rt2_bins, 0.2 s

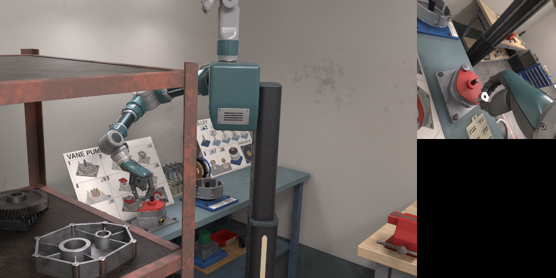R 347 0 122, -3 13 -99, -99 13 4, 17, tips 14 31 124, 23 62 125, 6 63 125, -10 43 56, -22 42 51. Base. Camera 138 1567 706, -2 -97 -23, -100 1 3

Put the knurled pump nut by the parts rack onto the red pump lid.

0 129 130 124 126 128 128 249 128 128 128 128 128 128 128 128 128 128 128 128 128 128 128 128 128 128
